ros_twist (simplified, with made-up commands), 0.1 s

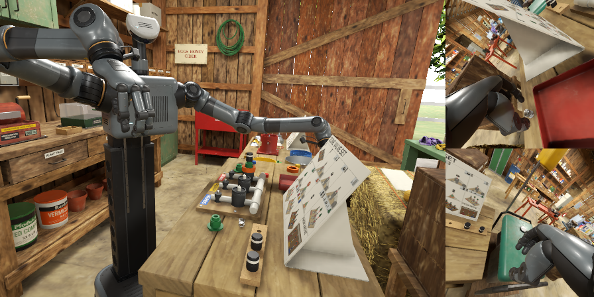R 610 -245 336, 1 0 -100, 99 17 1, 39, tips 17 18 123, 26 75 124, 6 74 124, -13 40 67. L 627 572 59, 7 12 -99, -84 54 1, 20, tips 16 -21 124, 26 -72 125, 6 -44 75, -13 -41 67. Base. Camera 1122 -434 431, -74 62 -25, 63 77 4

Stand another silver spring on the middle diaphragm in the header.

right_twist: {linear: {x: 0.000, y: 0.000, z: 0.000}, angular: {x: 0.00, y: 0.00, z: 0.00}}
right_gripper: {position: 0.040}
right_thumb: {thumb_x: 0.000, thumb_y: 0.000, thumb_z: 0.000}
right_index: {index_x: 0.000, index_y: 0.000, index_z: 0.000}
right_middle: {middle_x: 0.000, middle_y: 0.000, middle_z: 0.000}
right_ring: {ring_x: 0.000, ring_y: 0.000, ring_z: 0.000}
left_twist: {linear: {x: 0.027, y: 0.025, z: -0.075}, angular: {x: 0.00, y: 0.00, z: 0.00}}
left_gripper: {position: 0.021}
left_thumb: {thumb_x: 0.000, thumb_y: 0.000, thumb_z: 0.000}
left_index: {index_x: 0.000, index_y: 0.000, index_z: 0.000}
left_middle: {middle_x: 0.000, middle_y: 0.000, middle_z: 0.000}
left_ring: {ring_x: 0.000, ring_y: 0.000, ring_z: 0.000}
cmd_vel: {linear: {x: 0.000, y: 0.000}, angular: {z: 0.00}}
